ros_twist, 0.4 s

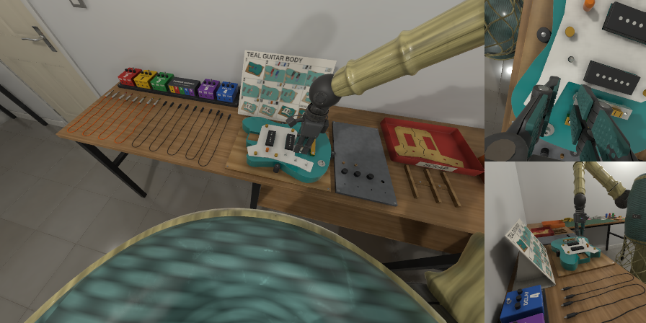R 573 -166 129, 0 1 -100, 99 -13 0, 26. Base. Head 7 55. Camera 122 8 636, 57 7 -82, 12 -99 0

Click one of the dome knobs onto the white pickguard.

twist: {linear: {x: -0.028, y: -0.279, z: -0.001}, angular: {x: 0.00, y: 0.01, z: 0.00}}
gripper: {position: 0.030}
cmd_vel: {linear: {x: 0.000, y: 0.000}, angular: {z: 0.000}}
head: {pan: 0.00, tilt: 0.00}
